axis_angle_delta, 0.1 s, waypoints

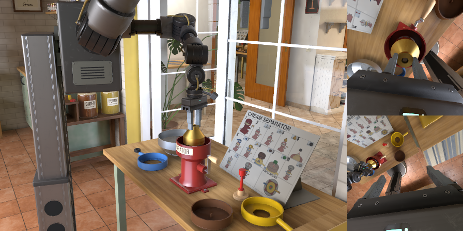R 485 -344 664, 0 0 -100, 0 -100 0, 110. L 436 21 260, 0 0 -100, -84 -54 0, 38. Base. Camera 28 -1229 678, 24 93 -28, 97 -25 0

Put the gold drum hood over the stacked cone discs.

right position: 0.0 0.0 -0.1
left position: -0.1 0.0 -1.7; rotation: -0.08 0.12 0.99 0.4; gripper: 0.0
base: 0.0 0.0 0.0
